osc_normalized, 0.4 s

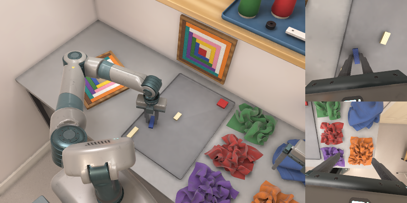R 520 -334 281, 0 0 -100, 0 -100 0, 128. L 474 269 25, -1 0 -100, 54 -84 0, 31. Camera -31 -240 1172, 42 41 -81, 70 -72 -1

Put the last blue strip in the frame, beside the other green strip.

[0.000, 0.000, 0.000, 0.000, 0.000, 0.000, -1.00, 0.000, 0.004, 0.000, -0.010, -0.007, 0.000, 1.00]
